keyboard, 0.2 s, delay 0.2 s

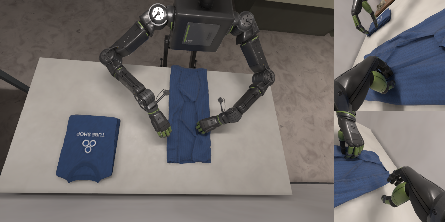R 68 831 169, 13 98 -18, 58 -22 -79, 44, tips 15 18 124, 21 76 125, 4 76 125, -13 77 122, -27 79 109. L 302 921 210, -5 100 -1, 96 5 28, 14, tips 15 -30 124, 21 -59 125, 4 -58 125, -12 -56 122, -28 -57 109. Base. Camera 1740, 9 95 31, 100 -10 0

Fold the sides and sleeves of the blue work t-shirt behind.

L> d1 w1 x5 index 0 3 0 middle 0 3 0 ring 0 2 0 little 0 2 0
